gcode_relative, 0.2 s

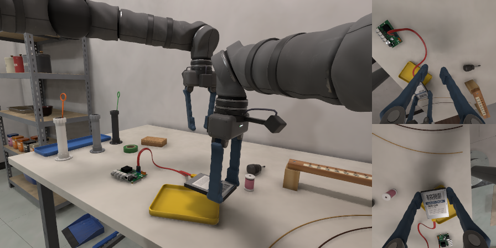R 575 -83 79, -1 2 -100, -100 -8 0, 68. L 699 85 172, -1 -2 -100, 87 -50 0, 34. Camera 216 -283 300, 73 65 -20, 66 -75 2

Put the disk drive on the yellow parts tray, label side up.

T1 G91 G1 X3.3 Y19.8 Z-10.0 A-0.1 B0.3 C8.4 S58.9
T2 G91 G1 X10.3 Y23.7 Z8.0
